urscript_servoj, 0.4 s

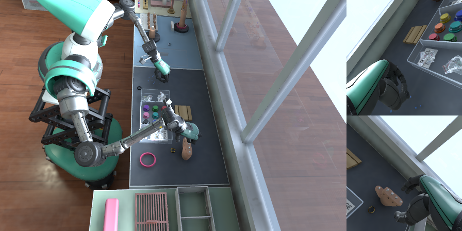R joints 58 61 -20 101 68 -83 7, 580 -341 926, 0 1 -100, 97 26 0, 54, tips 15 12 124, 24 81 125, 7 81 125, -10 40 67, -21 39 60. L joints 94 66 -91 132 53 -58 48, 469 128 806, 1 0 -100, -89 46 -1, 0, tips 17 -40 106, 19 -51 107, 6 -44 67, -10 -42 60, -21 -41 54. Torso joints 152. Base. Camera 398 -930 1827, 11 62 -78, 99 0 14
servoj([1.0097, 1.0571, -0.3521, 1.7712, 1.1840, -1.4461, 0.1276]) # right
rq_move(111) # right
set_thumb([0.015, 0.012, 0.124]) # right
set_index([0.024, 0.081, 0.125]) # right
set_middle([0.007, 0.081, 0.125]) # right
set_ring([-0.010, 0.040, 0.067]) # right
set_little([-0.021, 0.039, 0.060]) # right
servoj([1.6368, 1.1541, -1.5833, 2.3025, 0.9195, -1.0040, 0.8379]) # left
rq_move(255) # left
set_thumb([0.017, -0.040, 0.106]) # left
set_index([0.019, -0.051, 0.107]) # left
set_middle([0.006, -0.044, 0.067]) # left
set_ring([-0.010, -0.042, 0.060]) # left
set_little([-0.021, -0.041, 0.054]) # left
set_torso([0.152])
set_base([0.000, 0.000, 0.0000])

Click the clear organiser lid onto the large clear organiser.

rq_move(113) # right
set_ring([-0.010, 0.040, 0.066]) # right
servoj([1.6307, 1.1683, -1.5850, 2.3060, 0.9191, -0.9951, 0.8299]) # left
set_thumb([0.018, -0.040, 0.105]) # left
set_middle([0.006, -0.044, 0.069]) # left
set_ring([-0.010, -0.041, 0.061]) # left
set_little([-0.021, -0.041, 0.055]) # left
set_base([0.000, 0.000, -0.0001])
